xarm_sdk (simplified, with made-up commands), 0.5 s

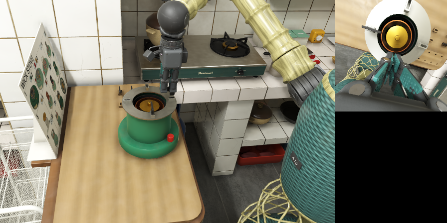R 586 -220 233, 0 1 -100, 0 -100 -1, 4. Camera 756 587 800, -16 -76 -63, -98 16 6
arm.set_servo_cartesian([586.4, -219.7, 233.3, -179.7, 0.0, 0.0])
arm.set_gripper_position(30)

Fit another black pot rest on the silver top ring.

arm.set_servo_cartesian([586.5, -219.7, 226.4, -179.7, 0.0, -0.4])
arm.set_gripper_position(0)
